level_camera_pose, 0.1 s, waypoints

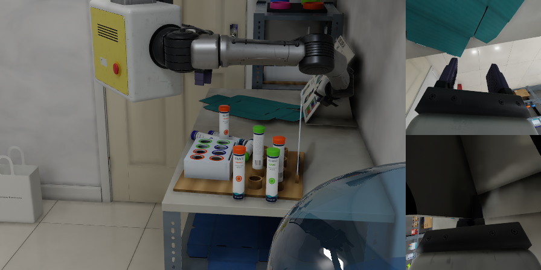R 431 563 1969, -19 49 85, 85 51 -11, 3. L -2 572 2249, -5 99 -11, -41 -13 -90, 60. Base. Camera 1528, 0 34 94, 100 0 0
R608641742481549585585551489003 L500643812495599489459487410060 B500500500

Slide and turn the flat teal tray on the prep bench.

R608642743484550585588547489043 L506643820495599489458488410060
